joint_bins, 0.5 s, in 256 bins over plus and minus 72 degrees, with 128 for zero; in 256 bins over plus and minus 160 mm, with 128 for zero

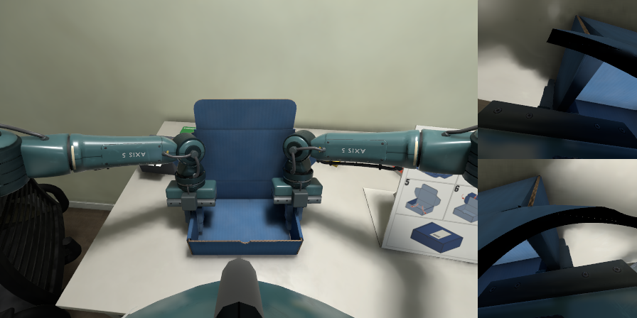R joints 81 30 -106 88 -77 82 -126, 395 -136 30, -39 -1 -92, 1 -100 0, 9. L joints 79 28 -103 89 -80 81 -121, 391 110 26, -36 -1 -93, 0 -100 1, 14. Torso joints 383. Base. Head 0 44. Camera 107 1 535, 72 0 -69, 0 -100 0

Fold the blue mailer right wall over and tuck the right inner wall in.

127 127 128 126 128 128 127 0 128 128 128 128 128 128 128 31 127 128 128 128 128 128
